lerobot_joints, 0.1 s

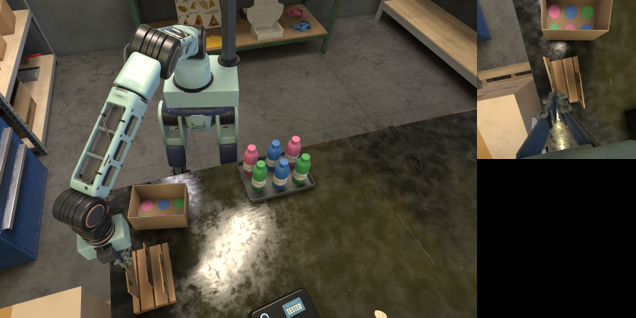R joints 4 57 -21 62 20 63 -42, 653 -164 979, 1 0 -100, -29 96 0, 2. Torso joints 443. Base. Camera 909 104 1747, -60 5 -80, 6 100 2
{"j1.pos": 4.4, "j2.pos": 57.2, "j3.pos": -20.8, "j4.pos": 62.5, "j5.pos": 19.9, "j6.pos": 63.0, "j7.pos": -42.2, "grip.pos": 1, "t1.pos": 442.7, "forward.pos": 0.0, "left.pos": 0.0, "turn_left.pos": 0.0}

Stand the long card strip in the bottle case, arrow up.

{"j1.pos": 4.0, "j2.pos": 50.4, "j3.pos": -19.4, "j4.pos": 71.4, "j5.pos": 17.4, "j6.pos": 60.8, "j7.pos": -50.8, "grip.pos": 0, "t1.pos": 442.7, "forward.pos": -0.2, "left.pos": 0.2, "turn_left.pos": 0.0}
